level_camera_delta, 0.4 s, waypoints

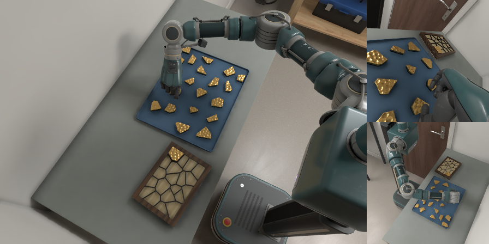R -22 855 530, 0 100 -1, -6 -1 -100, 23, tips 16 21 107, 16 74 108, 6 44 74, -10 40 66, -21 39 60. Base. Camera 1759, 0 91 42, 100 0 0

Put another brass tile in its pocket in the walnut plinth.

R502505620501553500501t500500500i499500500m499500500r500500501l500500500 B500500500
